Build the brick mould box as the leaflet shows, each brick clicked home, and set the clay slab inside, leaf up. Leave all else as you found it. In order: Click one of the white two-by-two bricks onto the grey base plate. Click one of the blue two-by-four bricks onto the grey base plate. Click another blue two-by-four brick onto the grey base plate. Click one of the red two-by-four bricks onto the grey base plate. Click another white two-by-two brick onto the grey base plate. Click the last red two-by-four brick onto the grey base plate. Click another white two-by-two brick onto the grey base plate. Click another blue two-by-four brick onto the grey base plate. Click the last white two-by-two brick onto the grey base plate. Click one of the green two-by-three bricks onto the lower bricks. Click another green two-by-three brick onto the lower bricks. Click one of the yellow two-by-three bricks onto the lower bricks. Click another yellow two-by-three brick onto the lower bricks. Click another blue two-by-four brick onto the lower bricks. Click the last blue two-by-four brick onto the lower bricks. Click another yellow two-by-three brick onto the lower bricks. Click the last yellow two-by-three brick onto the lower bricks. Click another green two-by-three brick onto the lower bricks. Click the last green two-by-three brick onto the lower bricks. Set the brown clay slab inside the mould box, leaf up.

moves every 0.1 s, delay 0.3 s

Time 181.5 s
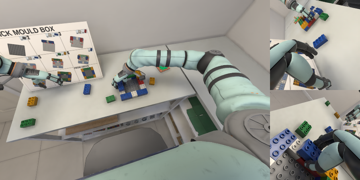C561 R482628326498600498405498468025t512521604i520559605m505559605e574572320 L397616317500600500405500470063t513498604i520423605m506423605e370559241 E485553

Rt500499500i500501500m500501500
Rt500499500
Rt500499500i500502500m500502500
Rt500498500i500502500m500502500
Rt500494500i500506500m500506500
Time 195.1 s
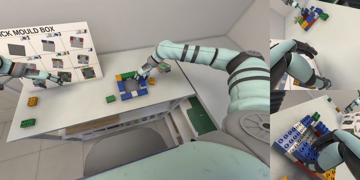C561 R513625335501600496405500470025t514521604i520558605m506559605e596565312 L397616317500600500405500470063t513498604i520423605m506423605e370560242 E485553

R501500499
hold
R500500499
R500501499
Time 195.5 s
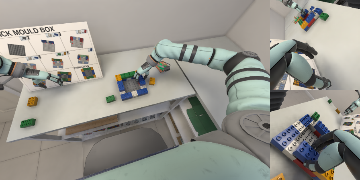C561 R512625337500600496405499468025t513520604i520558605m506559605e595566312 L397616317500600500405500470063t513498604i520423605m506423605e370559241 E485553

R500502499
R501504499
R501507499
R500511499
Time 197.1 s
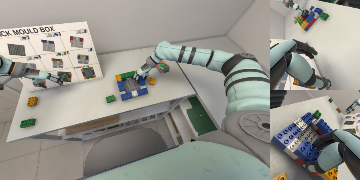C561 R512627337500600496405499468030t513517604i520560605m506560604e595568312 L397616317500600500405500470063t513498604i520423605m506423605e370559241 E485553

R510479501501507500500t500494500i500506500m500506501
R519481502501514500500t500499500i500501500m500501500
R526488504501517500500t500498500i500502500m500502500
R530496505501517500500
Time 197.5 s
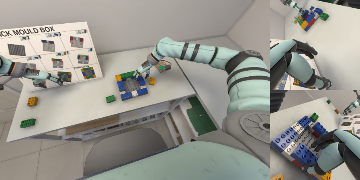C561 R513623337500600496405499469043t513511604i520567605m506567605e596565312 L397616317500600500405500470063t513498604i520423605m506423605e370559241 E485553

R530504504501517500500
R527508504502516500500e517491484
R517512502501512500500e509496491
R507514500501507500500
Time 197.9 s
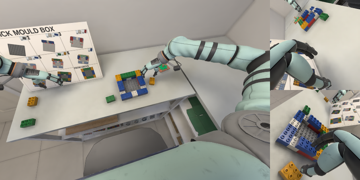C561 R525618339500600499400500495049t513508604i520570605m506570605e606559305 L397616317500600500405500470063t513498604i520423605m506423605e369559242 E485553

R502509500501503500500
R500502499500501500500
hold
hold
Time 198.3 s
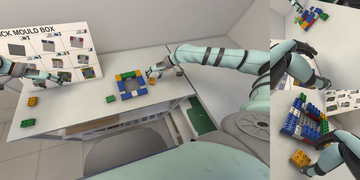C561 R531624340499600500401499511050t513508604i520570605m506571605e611557300 L397616318500600500405500470063t513498604i520423605m506423605e369560242 E485553

R500505500500501499500t500503500i500497500m500497500
R500513500t500505500i500498500m500498500
R500515500t500513499i500494500m500494499
R500514500t499504500i500496500m500496500
R500510499t499504500i500495500m500495500
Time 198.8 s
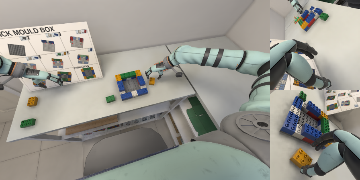C561 R531625340500600500401500512049t513508604i520570605m506570605e611558301 L397616318500600500405500470063t513498604i520423605m505423605e369559242 E485553

R500506499t500503501i500495500m500496501
Rt500503500i500495500m500496500
Rt500504500i500495500m500495500
Rt500505500i500495500m500495500
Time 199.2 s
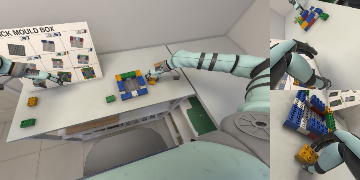C561 R531631341500600500401500512036t513516604i520565605m506565605e610561301 L397616317500600500405500470063t513498604i520423605m506423605e369559241 E485553

Rt500500499i500499500m500495500
Rt501507498i499496499m500497499
R501498499t502519495i499491498m499493497
R501490499500499500500t503530490i498486496m499488495
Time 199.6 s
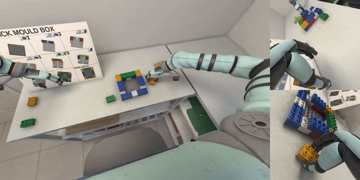C561 R531632341500600500401500512029t513518605i520560606m506560605e610562301 L397616317500600500405500470063t513498604i520423605m506423605e369560242 E485553

R500480498500498501500t503531489i498485496m499487495
R498471496500493501500i498484495m500486494
R496466492500488500500i499483495
R488469482500485500500
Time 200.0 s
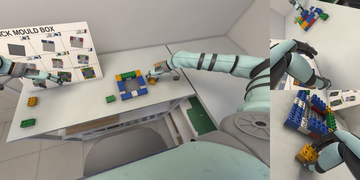C561 R531632341500600500401500512027t513520604i520559605m505559605e610561301 L397616317500600500405500470063t513498604i520423605m506423605e369560242 E485553

R481475473500484500500
R478486467500483500500
R478498466500484500500
R482509473499487500500
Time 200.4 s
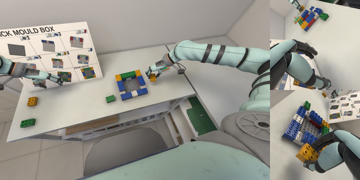C561 R529619338500600500400500499025t513520604i520558605m506559605e610556301 L397616317500600500405500470063t513498604i520423605m506423605e369560242 E485553

R489517482499490500500
R495519491500494500500
R499516497
R501509499
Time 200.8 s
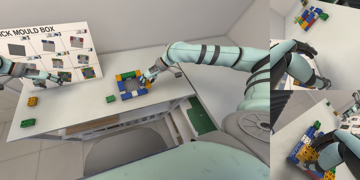C561 R520616325500600501403500475025t513520604i521558605m506559605e607558305 L397616318500600500405500470063t513498604i520423605m506423605e370560242 E485553

R501502499
hold
hold
R498499504499502500500
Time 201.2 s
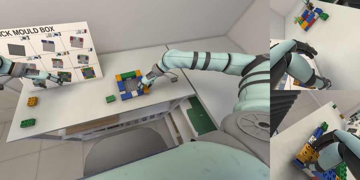C561 R518624321500600500405500468025t513520604i521558605m506559605e605563305 L397616317500600500405500470063t513498604i520423605m506423605e369559241 E485553

R497499508498504500500
R498500505
hold
R500500499500500500500t504531488m498486495
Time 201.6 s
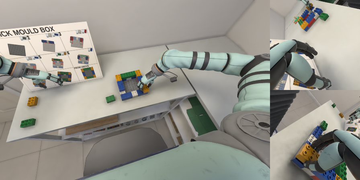C561 R517624322500600500405500469025t513520604i521558605m506559605e604563306 L397616318500600500405500470063t513498604i520423605m506423605e370560242 E485553

hold
R501500499
hold
R501501500
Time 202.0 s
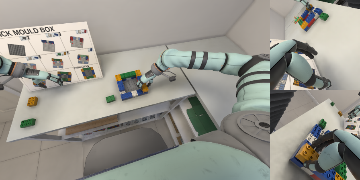C561 R517625324500600498404500471025t513520604i521558605m505559605e604564307 L397616317500600500405500470063t513498604i520423605m506423605e370560242 E485553

R500502499e498499502
R500504499
R501506500
R501509499
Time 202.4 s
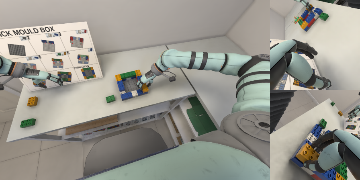C561 R517625324500600498404500471025t513520604i521558605m505559605e604564307 L397616318500600500405500470063t513498604i520423605m506423605e370560242 E485553

R501511499
R501509499
hold
R501508500
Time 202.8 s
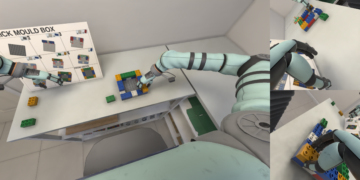C561 R516627324500600498404499471025t512520604i521558605m505558604e603564307 L397616318500600500405500470063t513498604i520423605m506423605e370560242 E485553

hold
Rt502524492i498489497m500490497 L499498500t500496500i500503500m500503500
R501503499t501508498i499496499m500496499 L494494497t500494500i500505500m500505500
R501498499t500499500i500501500m500501500 L488490494i500505500m500505500
R501498500t500499500i500501500 L479492489500501500500i500502500m500502500
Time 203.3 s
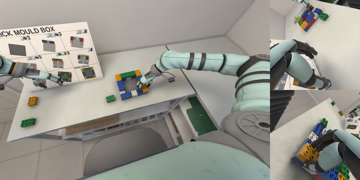C561 R516627324500600498404499471025t513520604i521557605m505558604e603565308 L397616318500600500405500470062t513498604i520423605m506423605e370560243 E485553

R501498499t500499500i500502500m500502500 L470496484t500488500i500506500m500505500
R501496498t500498500i500502500m500502500 L463497480t500497500i500502500m500501500
R501493499t500494500i500506500m500506500 L458499478t500501500i500501500m500501500e497494488
R500487499t500491500i500509500m500510501 L459503479
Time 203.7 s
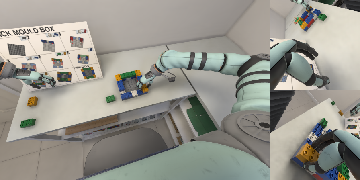C561 R517627324500600498404500471029t512517605i521559605m505560604e603564307 L391613315500600500404500470053t513493604i520428605m505428605e368558239 E485553

R501481500500501500500t500493500i499507500m500507501 L463507482
R503477505500506500500t500497500 L471513486
R506475511500511500500 L481519490
R511481520501514500500 L491519494500501501500e502516504
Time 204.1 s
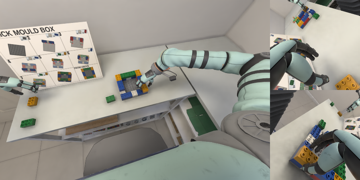C561 R517623324500600498404500472043t512511605i521566605m505567605e604563307 L372614305501600501404501471049t513491604i520430605m505429605e367556233 E485553

R515490528501516500500 L497517497e503516504
R515496529501515500500 L500509499
R513499525501513500500
R510502519501510500500
